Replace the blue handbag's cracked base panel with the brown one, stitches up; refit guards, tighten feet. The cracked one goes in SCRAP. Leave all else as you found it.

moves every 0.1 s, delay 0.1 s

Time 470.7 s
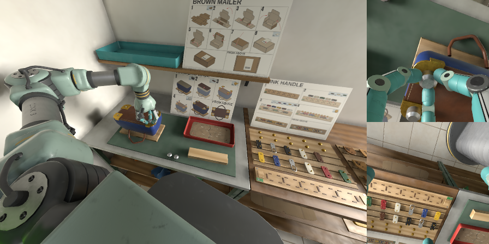C547 R611573251500600500414500551142t500418647i571541646m429541646e635540190 L455613360499600500410500456019t500517646i515491645m484492646e392548330

L500499499500583500500e501503501
L500499499500583500500
L500499499500583500500
L500499499500582500500
L500499499500582500500
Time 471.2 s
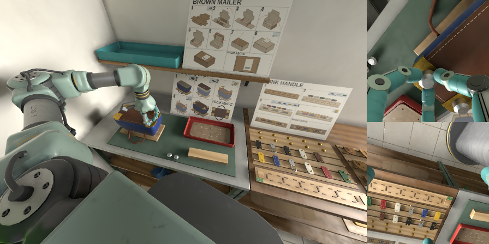C547 R611573251500600500414500551142t500418647i571541646m429541646e635540190 L455613361500600500428499570019t500517646i516492645m485492646e391551330

L500499499500582500500
L500499499500583500500e501502500
L500499499500583500500
L500499499500583500500
L500499499500582500500
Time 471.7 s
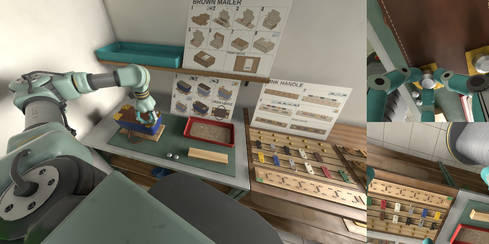C547 R611573251500600500414500551142t500418647i571541646m429541646e635540190 L455613361500600500520500598019t500517646i516492646m485491645e391552329

L500499499500582500500
L500499499500582500500
L500499499500579500500t500490496i489507495m510507495
L500498499500558500500t500497499i496502499m503502499
L500498499500530500500t500501500i501500500m499500500
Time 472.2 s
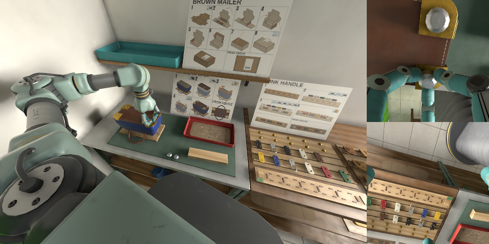C547 R611573251500600500414500551142t500418647i571541646m429541646e635540190 L455613361500600500597500526019t500517646i516492646m485491646e391554330

Re500500503 L499498499500490500500t500502500i502499500m498499500e501496501
L499498499500458500500t500503499i503499499m498498499
L499498499500436500500t500504500i504499500m497498500
L499498499500427500500t500505500i503498500m496498500
L499499499500424500500m497498501
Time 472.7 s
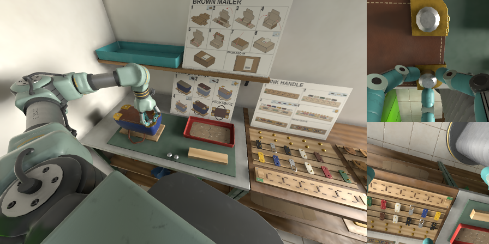C547 R611573251500600500414500551142t500418647i571541646m429541646e635540190 L455613361500600499591500542028t500522646i520490646m481489646e391553329

L499499499500423500500i501498500
L499499499500423500500
L500499499500423500500
L500498499500423501500e502493501
L500499499500422501500
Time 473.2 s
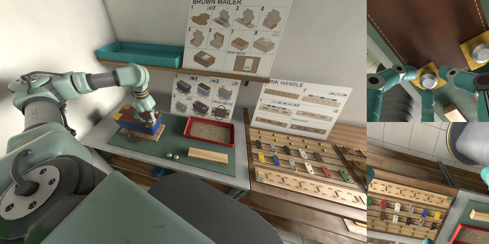C547 R611573251500600500414500551142t500418647i571541646m429541646e635540190 L455613361501600500520500598033t500525646i521488646m479488646e391552329

L500498499500422501500m499500500
L500499499500422500500
L500499499500423500500
L500499499500423500500i501500501
L499499499500423500500
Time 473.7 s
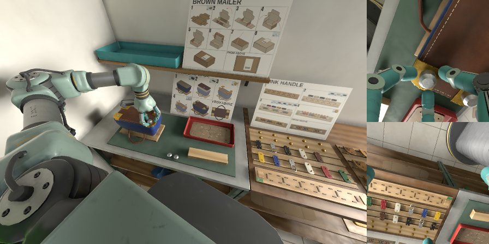C547 R611573251500600500414500551142t500418647i571541646m429541646e635541190 L455613361500600500425500566033t500525646i521488646m478488646e391550329

L499499499500423500500
L500498499500423500500e502493501
L500498499500423500500
L500498499500423500500
L499499499500422500500
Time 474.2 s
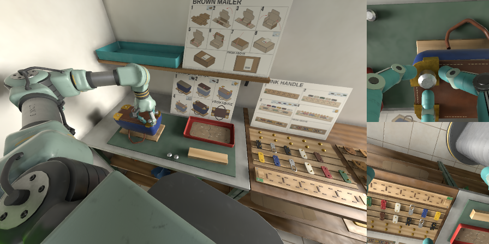C547 R611573251500600500414500551142t500418647i571541646m429541646e635540190 L455613361500600500409500459034t500525646i522487647m478488646e392548330

L499499499500422500500
L500499499500422500500
L500499499500423500500
L500499499500423500500
L499499499500423500500e502493501
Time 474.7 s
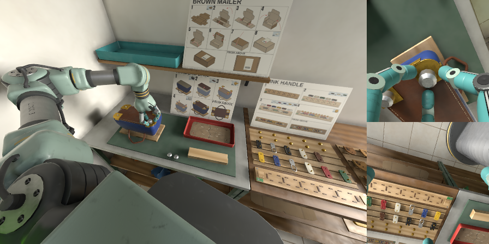C547 R611573251500600500414500551142t500418647i571541646m429541646e635540190 L455613361500600500480500402034t500525646i522487647m478488646e392547330

L499499499500423500500t500496500i496502500m504502500
L500498499500423500500i495503500
L500499499500427500500t500495500i495503500m504502500
L500499499500446500500t500495500i495503499m504502500
L500499499500468500500t500495500i495503499m504502500
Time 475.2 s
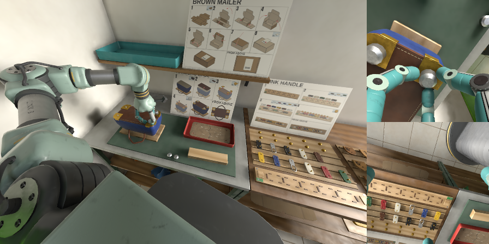C547 R611573251500600500414500551142t500418647i571541646m429541646e635541190 L455613361500600499580500440025t500520646i518490647m482490647e392545330

Lt500501500i499500500m504502500
Lt500498499i497501499m503502499
L499499499t500492496i490505495m508506495
Lt500489495i487507493m511507493
L499498499500513500500t500490496m510507494
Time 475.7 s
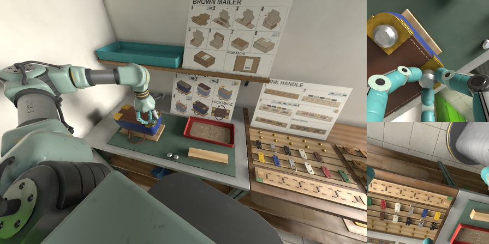C547 R611573251500600500414500551142t500418647i571541646m429541646e635541190 L455613361500600499590499456020t500518646i516491647m485491646e392545330

L499498499500535500500
L499498499501557500500m510506495
L500498499501570500500m510505495
L499498499501575500500
L499498499500577500500t500490496i488508494m511506495e502502502
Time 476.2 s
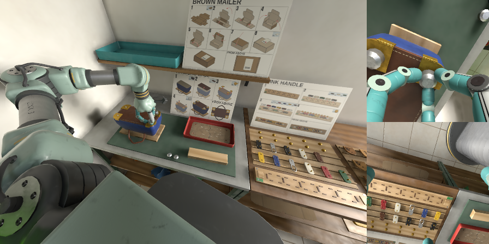C547 R611573251500600500414500551142t500418647i571541646m429541646e635541190 L455613360500600500552500414019t500518646i515491646m485492646e392546329

L499498499500577500500t500489495i487509493m513507494
L499498499500577500500t500488494i485510491m514508492
L499498499500577500500t500487494i484510491m515508492
L499498499500578500500
L499498499500578500500
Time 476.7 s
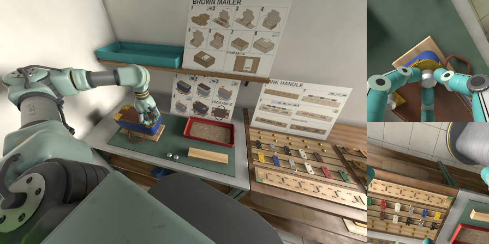C547 R611573251500600500414500551142t500418647i571541646m429541646e635541190 L455613360500600500452500412019t500517646i516491646m485491646e391548329

L500498499500578500500
L500498499500577500500
L500498499500577500500e501501501
L499498499500577500500
L499498499500577500500
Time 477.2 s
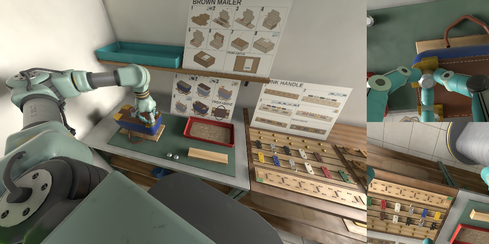C547 R611573251500600500414500551142t500418647i571541646m429541646e635541190 L455613361500600500400500497019t500517646i515491646m485491646e391550330

L499498498500578500500
L499498498500578500500i484512490
L499498499500578500500
L499498499500577500500
L499498499500577500500
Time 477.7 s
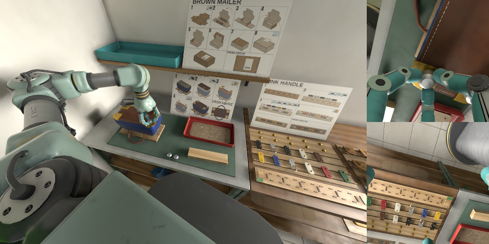C547 R611573251500600500414500551142t500418647i571541646m429541646e635541190 L455613360500600500457500590019t500517646i515491646m485491646e391551329

L499498499500577499500e501501500
L499498499500577499500
L499498499500578500500
L499498499500578500500
L499498499500578500500
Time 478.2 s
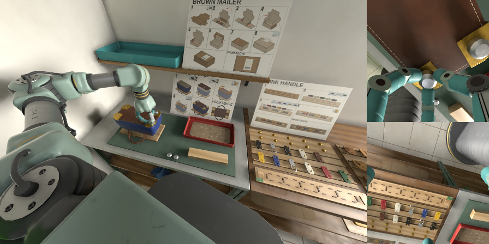C547 R611573251500600500414500551142t500418647i571541646m429541646e635541190 L455613360500600500548500588019t500517646i515491646m485491646e391552329

L499498499500577500500
L499498499500577500500
L499498499501565500500t500494497i492506496m508504496
L499497499500543500500t500499500i499500500m500500501
L499497499500508500500t500501500i501499500m499499500
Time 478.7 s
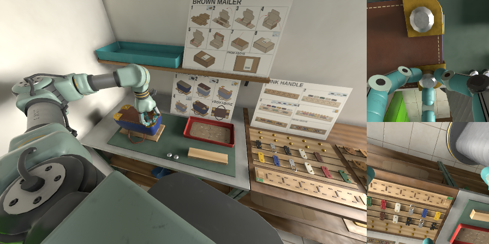C547 R611573251500600500414500551142t500418647i571541646m429541646e635541190 L454613360500600500600500508020t500518646i515491646m484492646e391554329

Re500500503 L500498499500472500500t500502500i502499500m498498500e501495501
L500499499500445500500t500503499i503498499m497498499
L500499499500430500500t500505500i505497500m496497500
L500499499500425500500t500504500
L500499499500424500500m497498500
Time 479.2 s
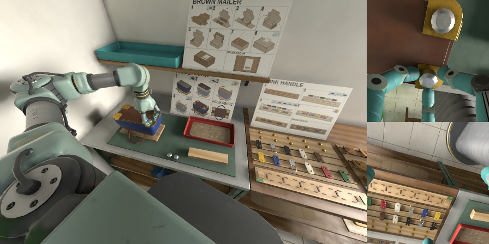C547 R611573251500600500414500551142t500418647i571541646m429541646e635541190 L455613361500600500586500551030t500524647i520489646m480489647e391553330

L500499499500423500500
L500499499500423500500
L499499499500423500500
L499499499500423500500
L499499499500423500500e502494501
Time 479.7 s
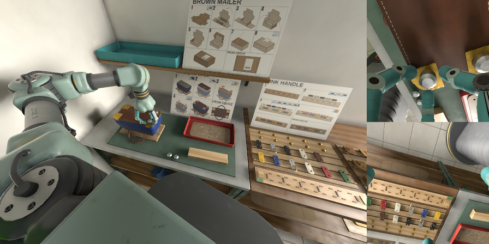C547 R611573251500600500414500551142t500418647i571541646m429541646e635541190 L455613361501600500499500600034t500525647i521487647m478487646e391552329

L500499499500422501500
L500498499500422501500
L500499499500423500500
L500499499500423500500
L500499499500423500500
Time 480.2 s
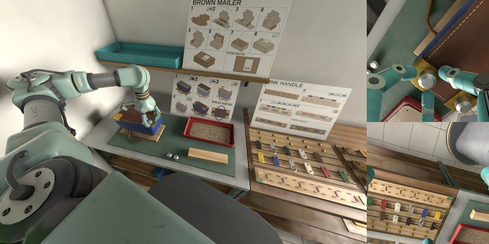C547 R611574251500600500414500551142t500418647i571541646m429541646e635541190 L455614361500600500413500549034t500525647i522487647m478487646e391551330

L500498499500423500500
L500498499500423500500e502494501
L499498499500423500500
L499499499500423500500
L499499499500422500500
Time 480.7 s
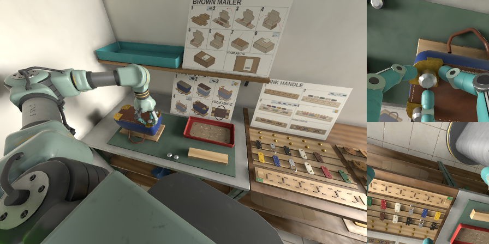C547 R611573251500600500414500551142t500418647i571541646m429541646e635541190 L455613361500600500413500450034t500525647i522487647m478487646e391549330

L500499499500422500500
L500499499500422500500
L500498499500423500500e502492501
L499499499500423500500
L499498499500423500500
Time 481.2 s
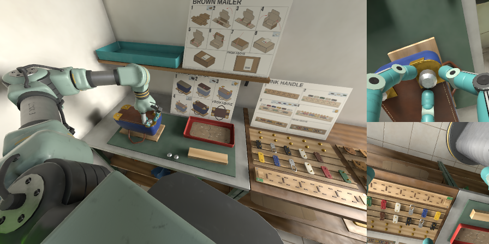C547 R611573251500600500414500551142t500418647i571541646m429541646e635541190 L455613361500600500511500401034t500525647i522487647m478487646e392546330

L500499499500423500500t500495500i495503500m504502500
L500499499500423500500
L500499499500435500500t500495500i495503500m504502500
L499499499500457500500t500495500i495503500m504502500
Lt500497500i495503500m504502500
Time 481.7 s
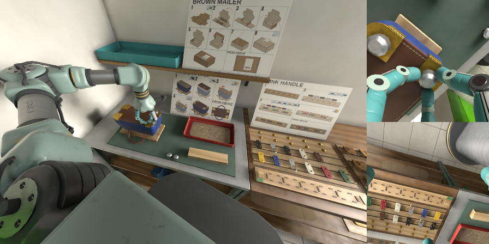C547 R611573251500600500414500551142t500418647i571541646m429541646e635541190 L455613361500600500584500446024t500520647i517490647m482489647e392545330

Lt500500499i499500499m504503500
Lt500497499i497501498m501501499
Lt500492497i490505495m507504496
L500499499500504500500t500488495i485507493m511507494
L500498499500523500500
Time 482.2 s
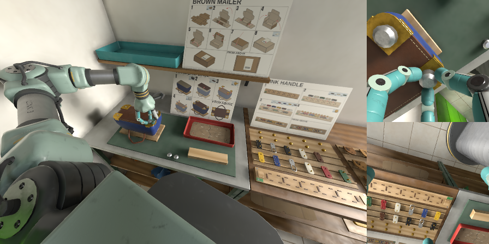C547 R611573251500600500414500551142t500418647i571541646m429541646e635541190 L455613361500600499590499456020t500518647i516492647m484491646e392545329

L500498499500546500500t500488495i485508493m512507494
L499498498500565500500t500490496i488508494m511506495
L499498498500574500500e502502502
L499498499500576500500
L499499499500577500500t500489495i486509492m513506493
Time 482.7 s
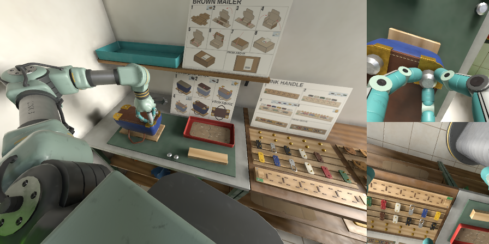C547 R611573251500600500414500551142t500418647i571541646m429541646e635541190 L455613360500600499542499409019t500518647i515492647m484491646e392546329

L499499499500577500500t500487494i484510491m514507492
L499499499500577500500t500486493i483510490m516508491
L499498499500577500500
L499498499500577500500t500487494m515509492
L499498499500578499500e500502500
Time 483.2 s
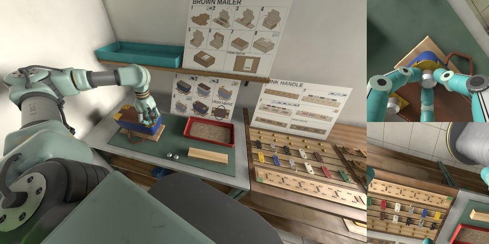C547 R611573251500600500414500551142t500418647i571541646m429541646e635541190 L455613360499600500443499418019t500517646i515492647m485491646e392548330

L499498499500578499500
L499498499500578500500
L499498499500577500500
L499499499501577500500
L500498499500577500500
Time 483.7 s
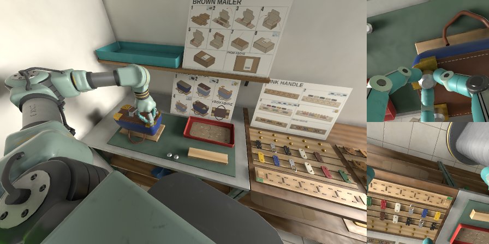C547 R611573251500600500414500551142t500418647i571541646m429541646e635541190 L454613360500600500402500518019t500517646i515491647m485491646e391550329

L500498499500577500500
L500498499500577500500
L500498499500578500500e501502501
L499498499500578500500
L500498499500578500500
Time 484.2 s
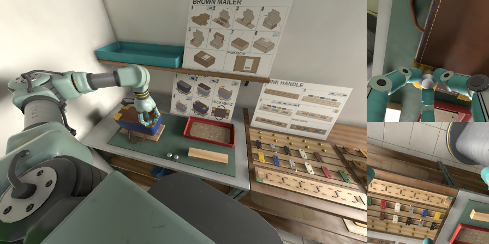C547 R611573251500600500414500551142t500418647i571541646m429541646e635541190 L455613360500600500457500590019t500517646i515491647m484491646e391551329

L500499499500577500500
L500498499500577499500i484512490m517508491
L499498499500577499500
L499498499500577499500
L499498499500577500500e501502501
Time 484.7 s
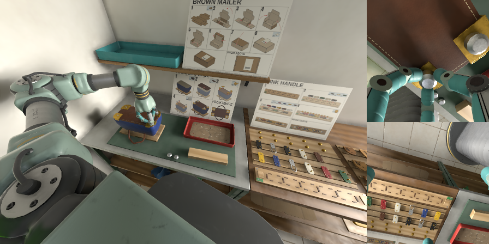C547 R611573251500600500414500551142t500418647i571541646m429541646e635541190 L455613360500600500557500582019t500517646i515492647m485491646e391553329

L499498499501577500500
L500498499501574500500t500490496i487508493m512506494
L499498499500555500500t500497499i495503498m504502498
L499497499500528500500t500501500i501500500m499500500
L499498499500489500500t500502500i502499500m498499500
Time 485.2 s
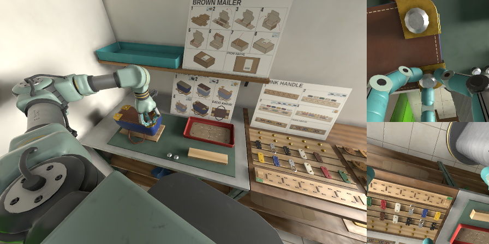C547 R611574251500600500414500551142t500418647i571541646m429541646e635541190 L455614361500600500600500503020t500519647i516492647m484491646e391554329

L500498499500457500500t500502499i503498500m498498500
L500499499500436500500t500503499i503498499m497497499
Re500500501 L500499499500427500500t500505500i505497500m496497500e502494501
L500499499500424500500t500504500i504497500
L500499499500423500500
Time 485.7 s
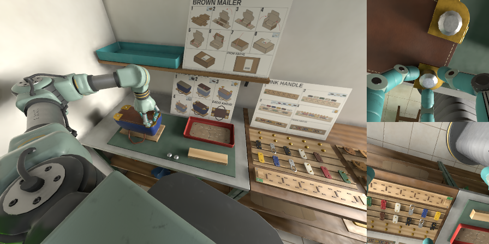C547 R611574251500600500414500551142t500418647i571541646m429541646e635541190 L455614361500600500580500560031t500524647i520489647m480488646e391554329

L500498499500423500500
L500499498500423500500
L499499499500423500500
L499499499500423500500
L499499499500423500500
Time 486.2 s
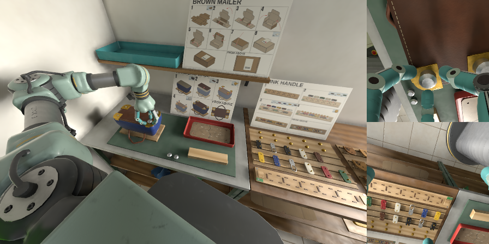C547 R611573251500600500414500551142t500418647i571541646m429541646e635540190 L455613361500600500489500599034t500525647i522487647m479487646e391552329

L500498499500423500500e503494502
L500499499500422500500
L500499499500422500500
L500499499500423500500
L500499499500423500500
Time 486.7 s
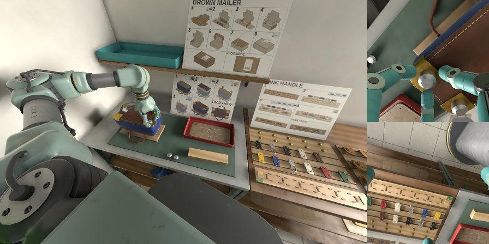C547 R611574251500600500414500551142t500418647i571541646m429541646e635541190 L454614361500600500405500530034t500525647i522487647m479487646e391550329

L500498499500423500500
L500499499500423500500e502493501
L500499499500423500500
L499499499500423500500
L499498499500423500500
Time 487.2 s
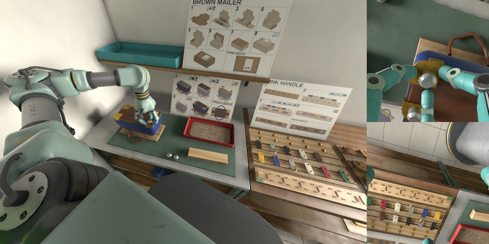C547 R611573251500600500414500551142t500418647i571541646m429541646e635540190 L455613361500600500419500441034t500525647i522487647m479487646e391548330

L499498499500422500500
L500499499500422500500
L500499499500423500500
L500499499500423500500
L499499499500423500500t500496500i496502500m503502500e502493501
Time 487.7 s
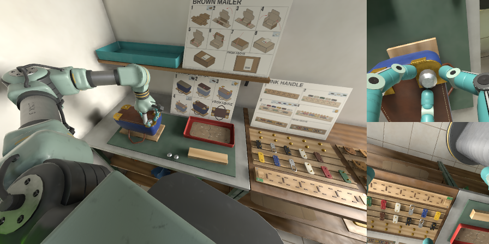C547 R611573251500600500414500551142t500418647i571541646m429541646e635540190 L455613361500600500511500401034t500525647i522487647m479487646e392547330

L500498499500423500500t500495500i495503500
L499498499500426500500t500495500i495503500m504503500
L500499499500446500500t500495500i495503499m504503500
Lt500495500i495503499m504502500
L500499499501488500500t500501500i499500500m504502500
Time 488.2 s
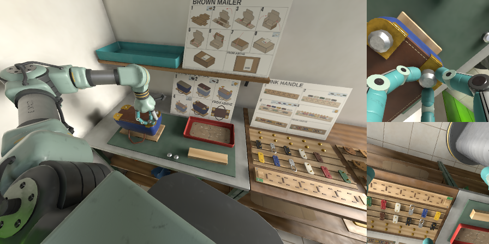C547 R611573251500600500414500551142t500418647i571541646m429541646e635540190 L455614361500600499588500453022t500519647i517491647m483490647e392545330

Lt500497499i496501499m503502499
L499499499500499500500t500492496i490505495m509506495
Lt500489495i487507493m511507493
Li488506494
Lt500491496
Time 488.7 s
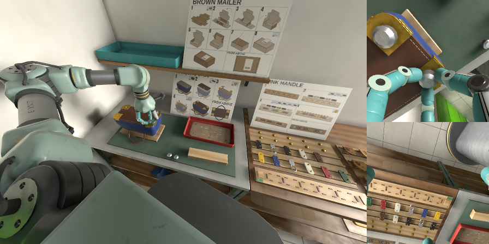C547 R611573251500600500414500551142t500418647i571541646m429541646e635540190 L455614361500600499590500455019t500518646i515492646m485491646e392545330

L499498499500513500500m510507495
L499498499500535500500
L499498499500557500500
L499498499500571500500t500490496i489507494
L499498499500576500500t500491496i490507495
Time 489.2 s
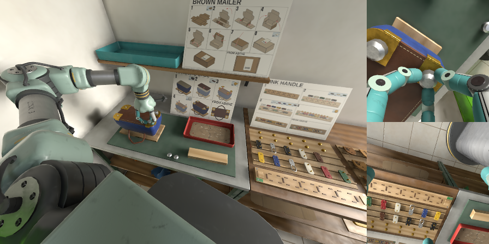C547 R611573251500600500414500551142t500418647i571541646m429541646e635540190 L455614360500600499567500426019t500518646i515491646m484491646e392546330

L499498499500578499500t500490496i489508494m511507494e501503501
L499498499500579499500m512507494
L499498499500579499500t500488495i486509493m513508493
L499498499501579500500t500487494i485509491m515509492
L499498499501578500500m514509492
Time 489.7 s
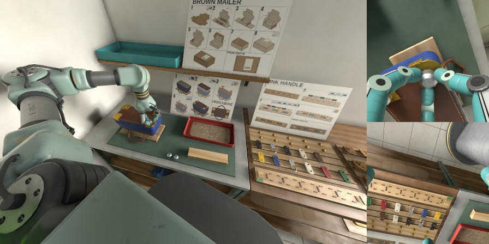C547 R611573251500600500414500551142t500418647i571541646m429541646e635540190 L455613360500600499469499405019t500518646i515492646m485491646e391547330

L499499499501578500500
L499498499500578500500i485510491
L499498499500572500500e503501502
L499498499500559500500
L499498499500546500500
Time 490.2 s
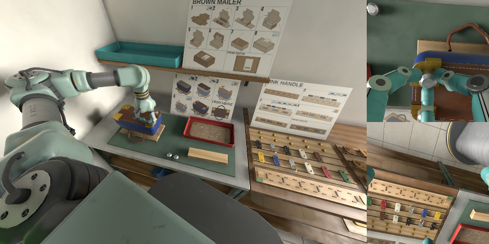C547 R611573251500600500414500551142t500418647i571541646m429541646e635540190 L455613360500600500401500485019t500518646i515491646m485491646e391549329

L499498499500538500500
L499498499500535500500
L499498499500534500500
L499498499500534500500
L499498499500533500500
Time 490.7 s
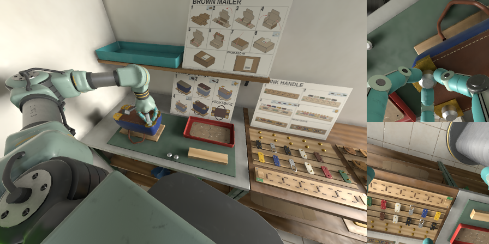C547 R611573251500600500414500551142t500418647i571541646m429541646e635540190 L455613360500600500405500530019t500518646i515491646m485491646e391550329

L499498499500533500500
L499498499500533500500
L499498499501534500500
L499498499501534500500
L499498499500534500500
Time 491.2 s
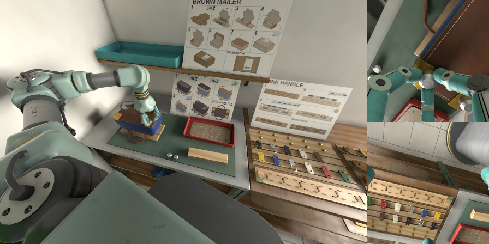C547 R611573251500600500414500551142t500418647i571541646m429541646e635540190 L455613360500600500431500572019t500518646i515491646m485491646e391551329

L499498500500534500500
L499498500500534500500
L500498500500534500500
L499498499500533500500
L500498499500533500500
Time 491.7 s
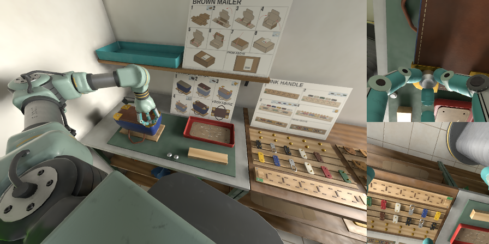C547 R611573251500600500414500551142t500418647i571541646m429541646e635540190 L454613360500600500466500594019t500517646i515491646m485491646e391552329

L500498499500533500500e502498501
L500498499500534500500
L500498499500534500500t500492496i491508495m510507495
L500498499500534500500
L499498499500534499500t500491496
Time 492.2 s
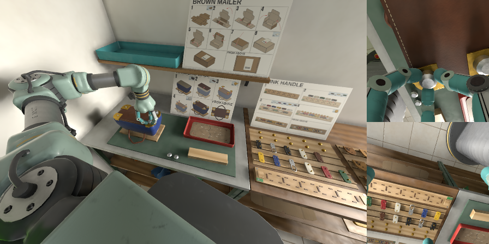C547 R611573251500600500414500551142t500418647i571541646m429541646e635540190 L455613360500600500511500599019t500518646i515491646m484491646e391552329

L499498500500533499500
L500498499500533500500
L500498499500533500500t500489495i491511493m514505493
L500499499500491500500i492512494m515504493
Lm516503493
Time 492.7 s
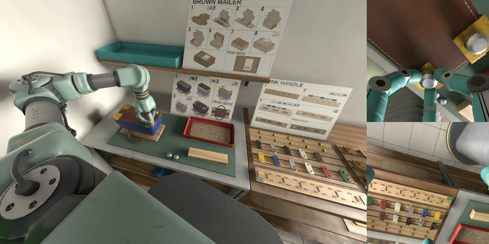C547 R611573251500600500414500551142t500418647i571541646m429541646e635540190 L455613361500600500553500585019t500518646i514490646m482494646e391552329

Li492512494
hold
Li489509493
L499499499500504500500t500488495i486510492m516506492
L499499499500512500500t500489495i487509493m514505493
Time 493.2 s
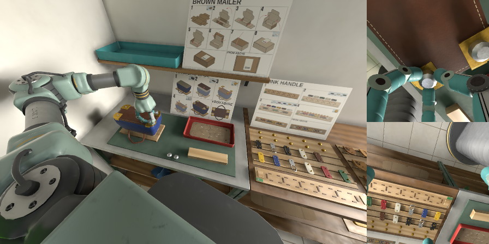C547 R611573251500600500414500551142t500418647i571541646m429541646e635540190 L455613361501600500534500594019t500518646i516492646m484492646e391552329

L499499499501519500500t500492496i490508494m512503494
L499499499501524501500
L499499499501521501500t500491496i490509494m514503494
Lt500490496i489511494m516504493
L500499499500507500500t500488495i488512493m518504492
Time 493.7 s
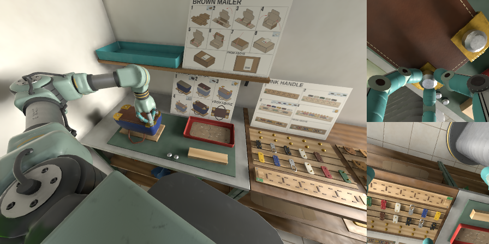C547 R611573251500600500414500551142t500418647i571541646m429541646e635540190 L454613361500600500555500583019t500518646i514491646m483493646e391553329

Lt500488494i488512492m520504491
Li489513492
hold
L500498498t500491496i491509494m514504493
Lt500497499i497503498m505501498
L500497498t500501500i501500500m499500500
L500496498t500502500i502499500m499499500
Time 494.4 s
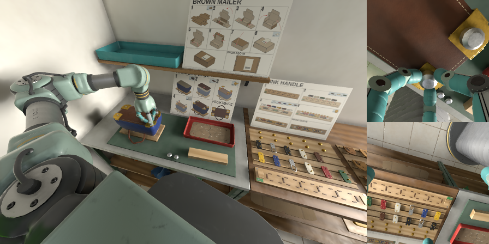C547 R611573251500600500414500551142t500418647i571541646m429541646e635540190 L455613360500600500558500581020t500518646i514490646m482493646e391553329

L500493498t500500499i500501500m500499500
L501485497t500500499i501500500m499499500
L505476493500497500500t500505500i506497500m495496500
L516475480500483500500t500506501m496496500
L528479465500466500500t500505501m497496500e514485511
